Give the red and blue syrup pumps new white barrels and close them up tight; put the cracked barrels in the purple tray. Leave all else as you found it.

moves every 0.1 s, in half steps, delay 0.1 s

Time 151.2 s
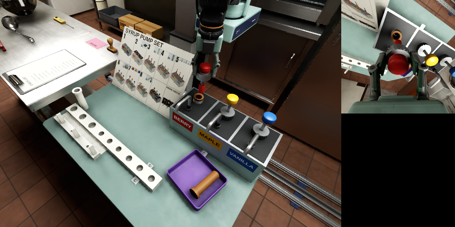C548 R527587371510600499598490482051e532536397

R448504358497500477500
R431534360
R421554367499500498500
R411566375499500506500
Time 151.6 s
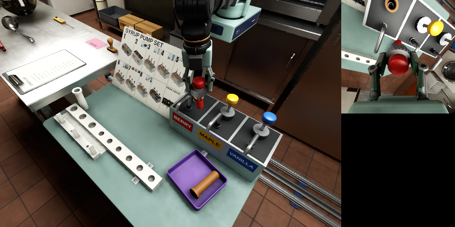C548 R516593348517599499597483482051e517539374

R405572384499500512500
R401574389500500516500
R399576393500500518500
R400582395502500519500
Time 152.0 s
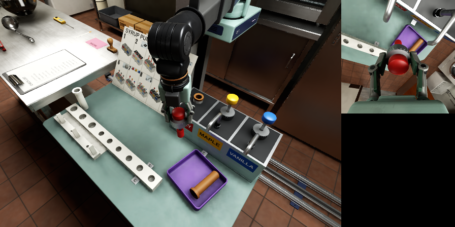C548 R501604331510600499598490482051e506549354

R403586400502500519500
R417596412502500515500
R431598428502500511500
R458590455
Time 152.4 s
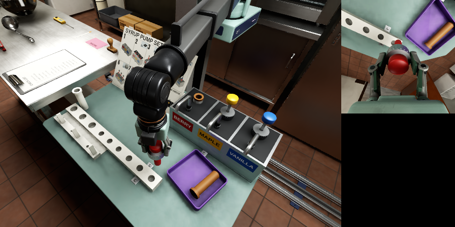C548 R487620315501600500598499482051e497563337

R479570478
R495540495
hold
hold
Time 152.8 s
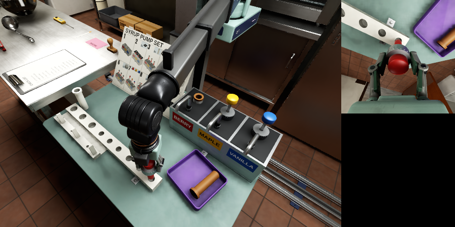C548 R484629312500600500598500482051e495571335

hold
hold
R502508500
R502518499
R502530499
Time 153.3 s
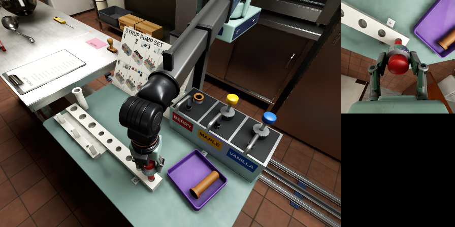C548 R484631312500600500598500482051e495572335

R500536498
R500550500
R500564500
R500570500
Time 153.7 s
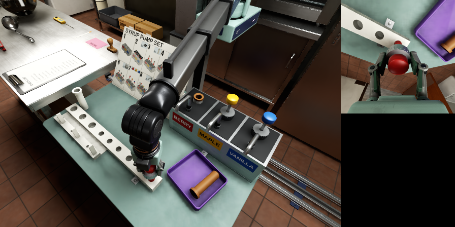C548 R484639312500600500598500482051e495580334

R500566500
R500552500
R500538500
R500520500
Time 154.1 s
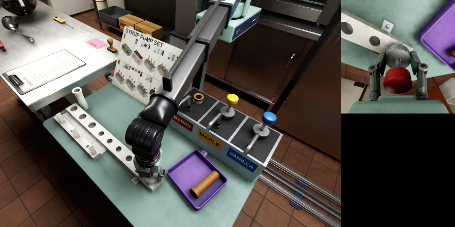C548 R484648312500600500598500482051e495588334

hold
hold
hold
R500500500500500500511
hold
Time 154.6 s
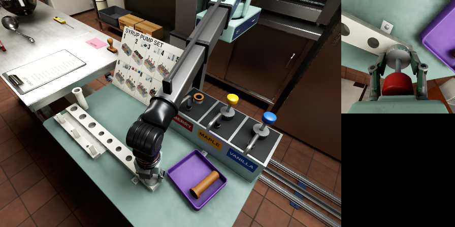C548 R484650312500600500598500482052e495589334

hold
hold
R500498500
R500480500
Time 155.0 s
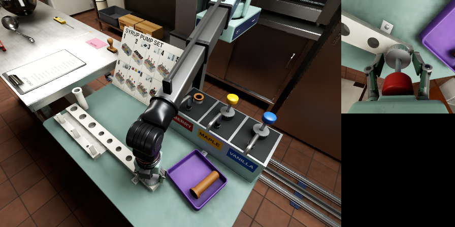C548 R484650312500600500598500482062e495589334

R500458500
R500422500
R500392502
R503376503500496502500
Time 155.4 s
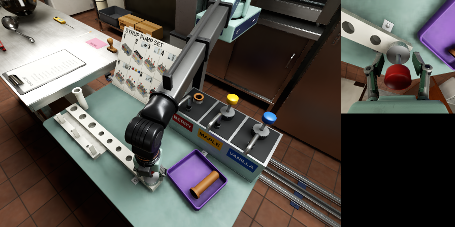C548 R484639312500600500598500482062e495580334

R510374511498488508492
R529382532497466522500
R548388555497442536500
R567394578502420552500
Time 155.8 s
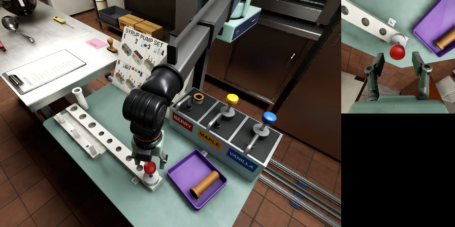C548 R487621315493600498600507493054e504562340

R574400592510408562500
R579408600519406566500
R577416605526408570500
R574424609534412572500
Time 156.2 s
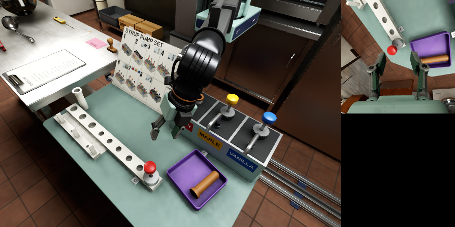C548 R499604330462592491582538543054e532552362

R573436613542416574500
R572454617547420577500
R571472620550426580500
R570496624553434585500
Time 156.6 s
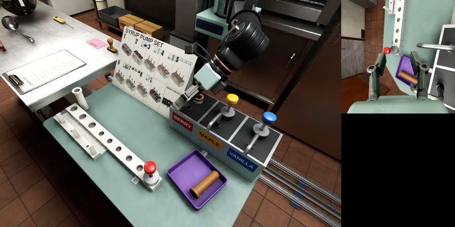C548 R511594349431571483530548582054e558556387

R568516626553442587500
R566542619551452585500
R562560608546462581500
R551578587537472567500
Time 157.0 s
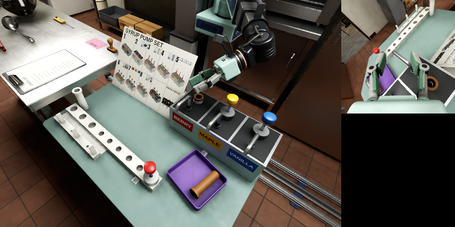C548 R522597370411537473481523595054e576577413

R538590563526482552500
R522588538517490531500
R510576519
R502550507
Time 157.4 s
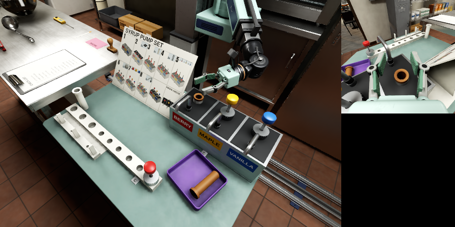C548 R529613381407514466466500594054e581597424

R500526502
R500510500
hold
R500500500500500500500
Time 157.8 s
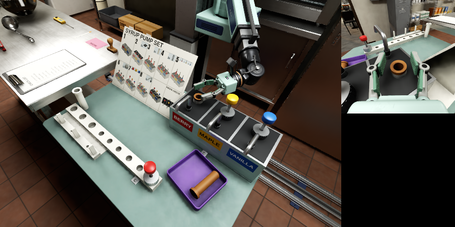C548 R529616381407514467466500594054e581600424

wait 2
R500508500
R502518500
R502524500
R500524500
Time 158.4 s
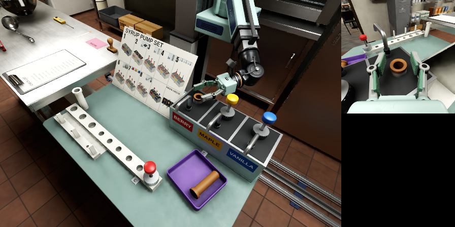C548 R529619381407513467466500594054e582602424

R500518500
hold
hold
hold
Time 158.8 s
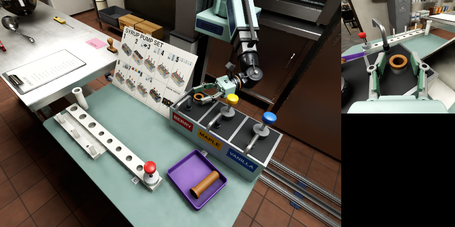C548 R529621381407514467466500594054e582604423

R500500500500500500473
hold
hold
hold
hold
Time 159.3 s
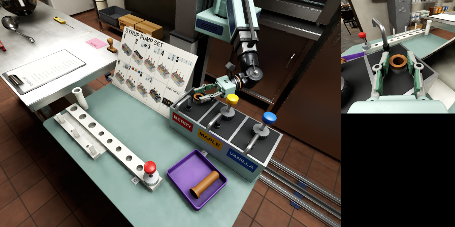C548 R529621381407513467466500594037e582604424

hold
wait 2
R500482500
R500462500
R500428500
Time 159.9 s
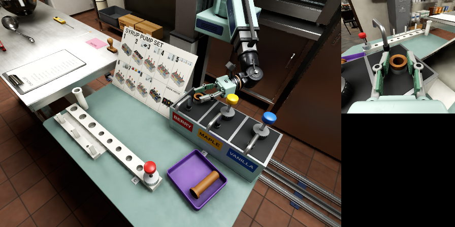C548 R529619381407514467466500594037e582601424

R500404500
R500386500
R500380500498500500500
R498382500495500497500
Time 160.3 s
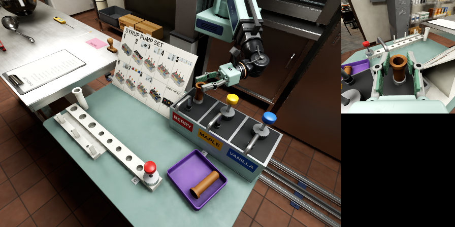C548 R529601381407514467466500594037e582587424

R496394499488504489500
R489418493471512468500
R484444488454522445500
R481470483441534430500
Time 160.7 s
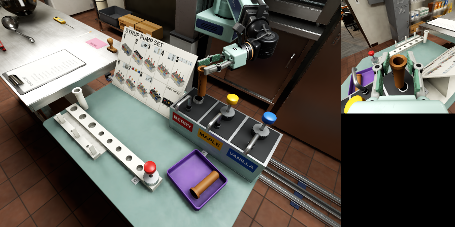C548 R527585380409529470477523594037e580570423

R484486482440544424500
R488496481445554423500
R492502482449560422500
R497508481455568425500
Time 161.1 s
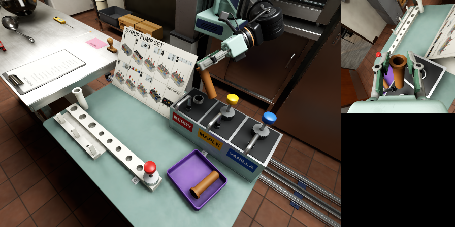C548 R525584377420557481516551584037e573554413

R501512480462576429500
R506516477469582433500
R510518476473586434500
R511522474476590439500
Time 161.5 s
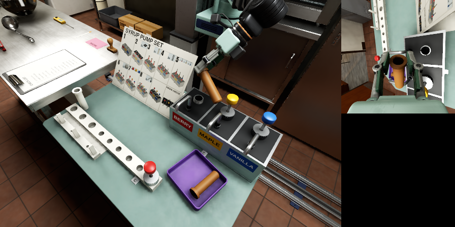C548 R526587373448586500575545548037e561544399

R512524470481594442500
R512530466484596447500
R513534462488598450500
R512542460487602453500
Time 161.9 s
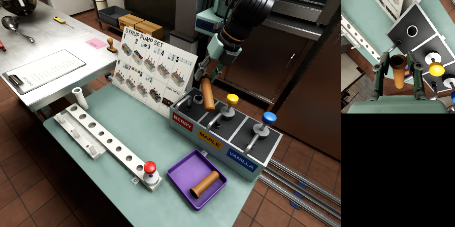C548 R528592368477597512597523501037e547541386

R509550455488602456500
R505562454487598460500
R502570457488586464500
R499570469492562475500
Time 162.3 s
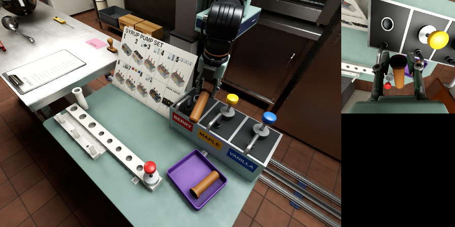C548 R529602361508599510585498447037e533548379

R498558481493538486500
R500536492
R500516498
hold
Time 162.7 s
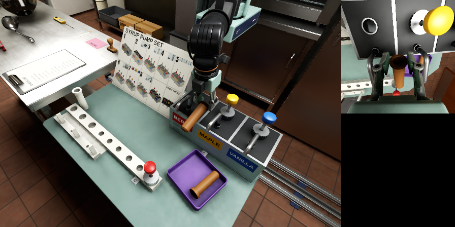C548 R529609359515599505575492434037e529554379

hold
hold
R500506500492500506500
R501514502484500515500
R503526505471500526500
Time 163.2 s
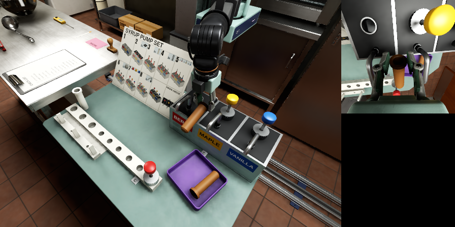C548 R529610358512599501575492434037e530555381

R504532507460500536500
R506534508451500541500
R507530506448500545500
R507528506448500545500
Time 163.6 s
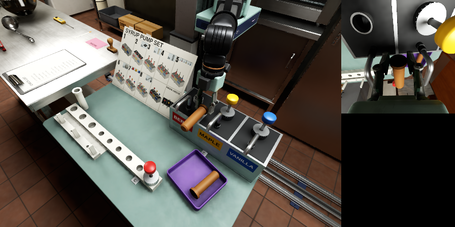C548 R530616360491597477577492436037e542561397

R505524505448500545500
R504520507448500545500
R504516507450500543500
R507510506456500539500
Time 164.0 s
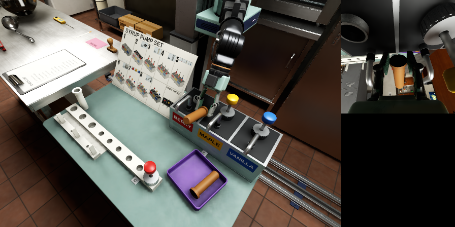C548 R530620361468581450578493438037e554572413

R507506504466498531500
R506502501479498518500
hold
hold
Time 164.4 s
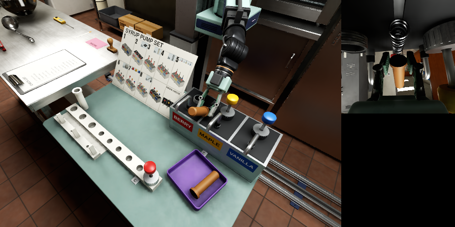C548 R531620361459567438580493440037e560579421

hold
R500484500502500499500
R498466500505500495500
R495438497514500487500
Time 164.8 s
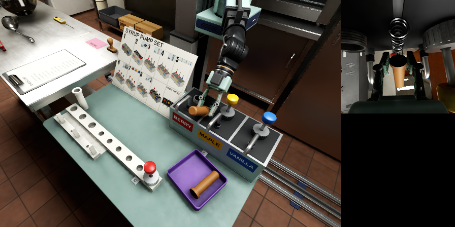C548 R531618361459568439580494440037e559576420

R494420492521500482500
R491422487526492486500
R484436482529482493500
R470456470533460506500
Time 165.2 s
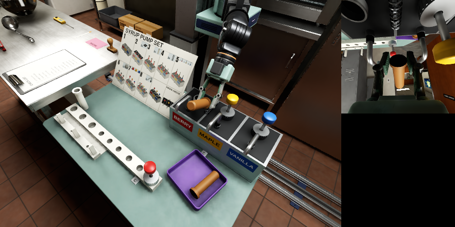C548 R530606359467579448581495442037e554562414

R457470457540438520500
R448482444545418527500
R445490437544408531500
R446500435544402531500
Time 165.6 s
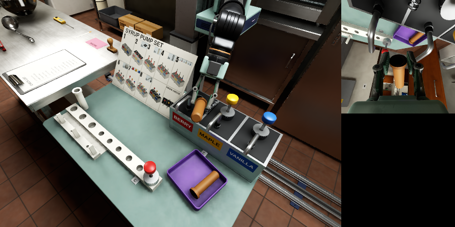C548 R521602350477588457597520488037e543554400

R450510436542400529500
R456520436541398526500
R460530437540396522500
R466540436538394520500
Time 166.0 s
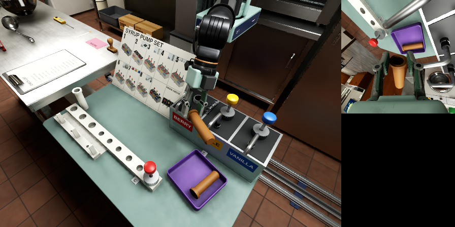C548 R514605339486594468582529550037e531553383

R473548436537394517500
R476556437534394512500
R482560438533392510500
R484566438530390505500
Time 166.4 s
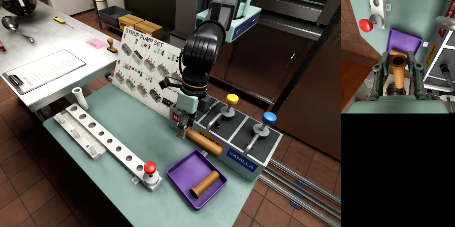C548 R510613329493598480541521589037e523558364

R488572439529390501500
R490576438528390496500
R494582441526392494500
R495588445521396491500
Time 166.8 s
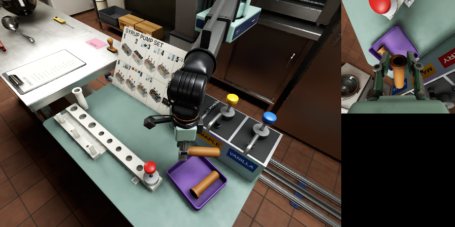C548 R509628318503600497472503596037e516569345

R495590453517408490500
R496578466511432490500
R497560479506458493500
R500536492
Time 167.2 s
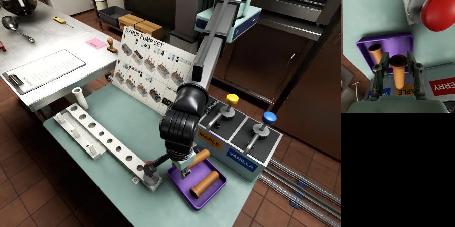C548 R508640312507600505439500580037e512581333

hold
hold
hold
hold
R500514498
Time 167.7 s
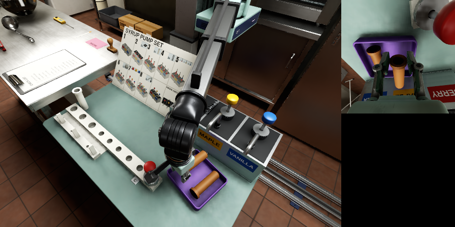C548 R508642312508600506437500578037e512583332

R501532496
R501550496
R501556496
R500550498
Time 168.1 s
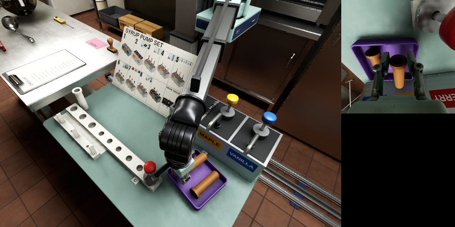C548 R508647312508600506437500578037e512589332

R500538500
R500522500
R500510500500498500510
R500502500502498500509
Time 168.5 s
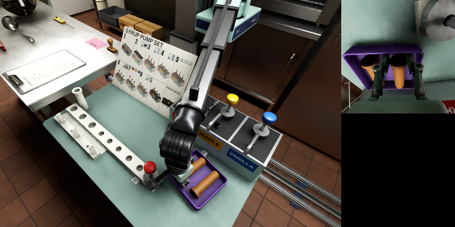C548 R508654311508600506437500578037e512593332

R500500500
hold
hold
hold
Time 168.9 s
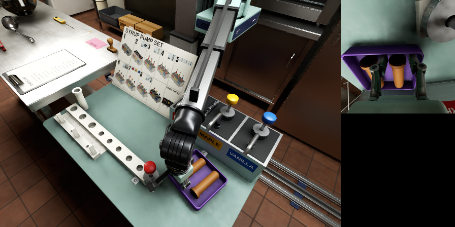C548 R508654311507600507437500577046e512593331

hold
R500482500
R500462500
R500428502
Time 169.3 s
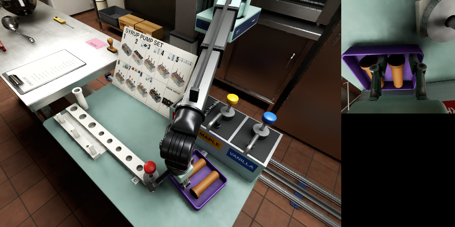C548 R508653311507600507437500577046e513591331

R495402505500504500512
R473390524500512500500
R447392549500520502500
R420408573500530502500
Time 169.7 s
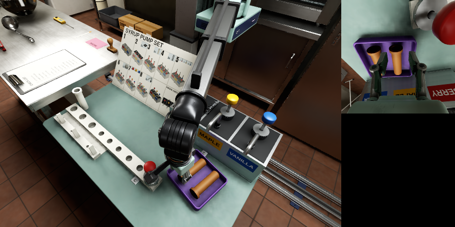C548 R506637313507600506439500580052e509576335

R404426588499536504500
R394444596501540504500
R389456600501542504500
R385464601501542502500
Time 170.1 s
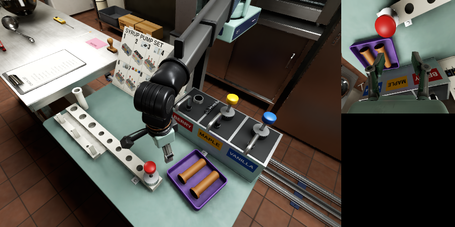C548 R490624328506600504457499590058e495566350

R383468601501544502500
R381472600501544504500
R381474599501544504500
R381478599501544504500
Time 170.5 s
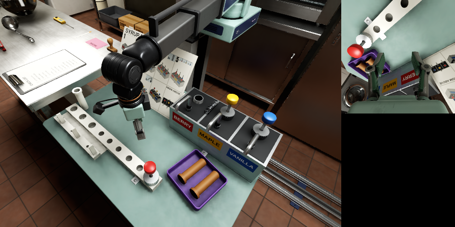C548 R467618346505600503485498599058e478562366

R379478598501544504500
R377480598501544504500
R377480598501544504500
R377482598501544504500
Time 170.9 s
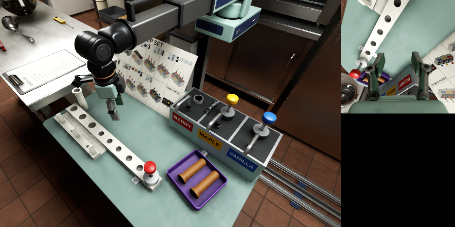C548 R447615363504600502511498599058e460558381

R377486598501546504500
R375488597501546504500
R375490597501546504500
R375496597499544504500
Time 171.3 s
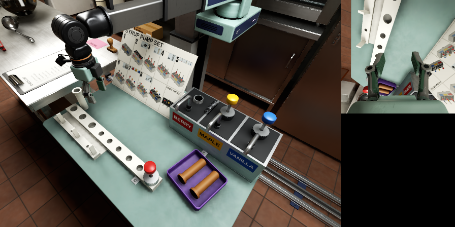C548 R428613377503600501534498594058e442556395

R378502596499544504500
R383518593499542504500
R393532583499538504500
R423542561500528502500
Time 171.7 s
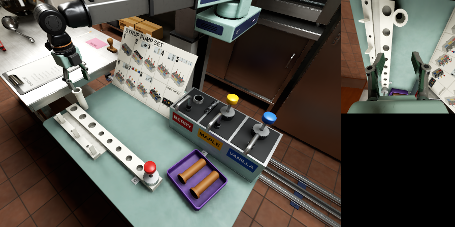C548 R407614393501600500556499583058e425558409

R454544536500518502500
R482530516
hold
hold
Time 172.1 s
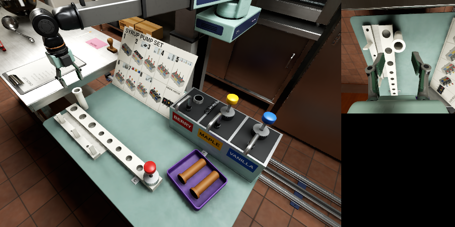C548 R399620399500600500565500576059e420563413

R500502500
hold
hold
hold
R500512500
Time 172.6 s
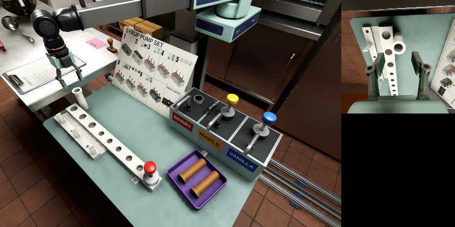C548 R399620399500600500565500576058e420563413

R498524501
R497540503
R497546503
R500544502
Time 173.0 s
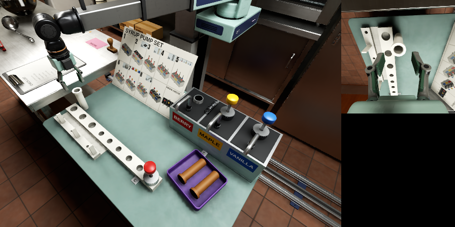C548 R399626399500600500565500576058e420568413

R500536500
R500522500
hold
hold
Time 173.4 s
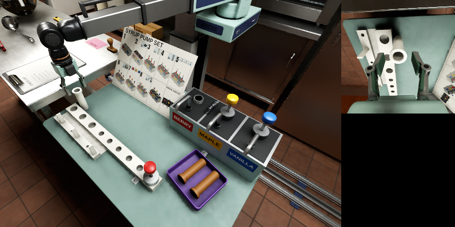C548 R399630399500600500565500576059e420572413

R500500500500500500473
hold
hold
hold
